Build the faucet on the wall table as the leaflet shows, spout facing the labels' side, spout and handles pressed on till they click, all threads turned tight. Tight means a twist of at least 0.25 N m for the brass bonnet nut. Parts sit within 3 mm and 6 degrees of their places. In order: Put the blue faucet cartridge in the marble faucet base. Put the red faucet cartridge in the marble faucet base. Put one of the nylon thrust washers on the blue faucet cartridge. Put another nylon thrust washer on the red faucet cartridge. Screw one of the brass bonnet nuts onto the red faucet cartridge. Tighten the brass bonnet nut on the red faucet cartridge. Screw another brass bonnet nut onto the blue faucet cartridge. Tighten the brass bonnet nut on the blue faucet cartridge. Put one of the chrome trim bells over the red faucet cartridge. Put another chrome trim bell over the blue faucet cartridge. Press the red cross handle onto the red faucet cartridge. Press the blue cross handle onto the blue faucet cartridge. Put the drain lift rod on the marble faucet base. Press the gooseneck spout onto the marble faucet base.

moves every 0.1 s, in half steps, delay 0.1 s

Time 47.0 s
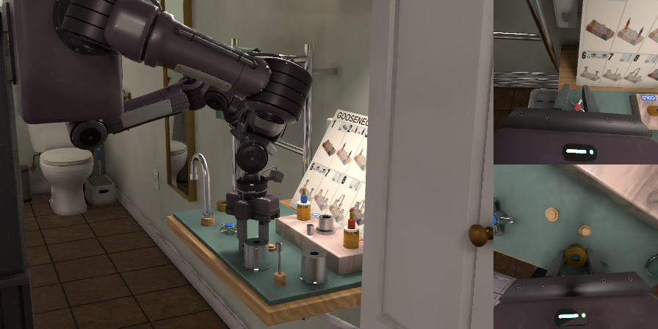C514 R504626570500600500582500443041e513529502 L519590662562575524536500407025e401566634

R501450496500498498500e514464501
R518432491500484498500e523436499
R540426484500464500500e524418491
R570432476500436502500e519422479
R594444468500416502500e512436472
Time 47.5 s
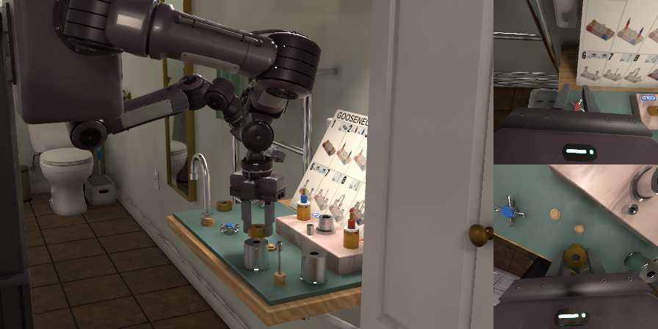C514 R511611568501600500592499461041e518512499 L519590662562575524536500407025e401566634

R605450464498408500500e507442475
R606448462498406498500e504442480
R603446464500406500500
R601450467500406500500
R594458470498414498500
